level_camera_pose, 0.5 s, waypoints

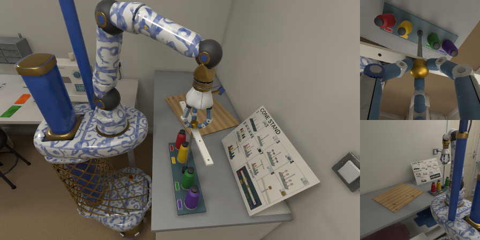R 93 422 474, 0 100 0, 2 0 -100, 24, tips 0 -20 146, 17 9 146, -18 9 145. Base. Camera 1603, 6 66 75, 100 -9 0
R523605368500600500502500400024t500500500i500500500m500500500 B500500500

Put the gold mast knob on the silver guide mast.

R523605369500600500414500448008t500510495i491492495m510493495
